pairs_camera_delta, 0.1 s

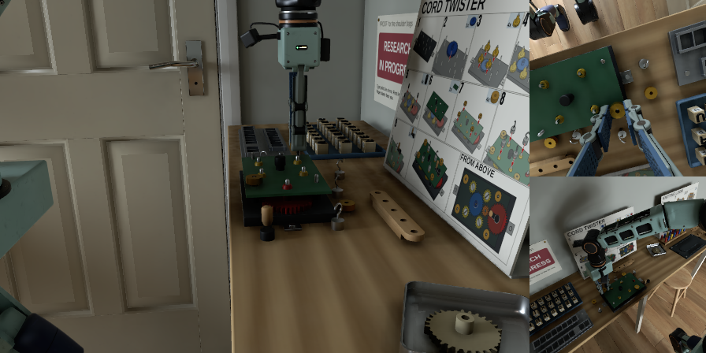R 57 -70 826, 2 95 31, -5 -31 95, 22. Base. Camera 261, -2 -95 -30

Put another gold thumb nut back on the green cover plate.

position x=+1 y=+10 z=+3 rotation rx=+0.3 ry=+11.4 rz=+3.6 grip=-22
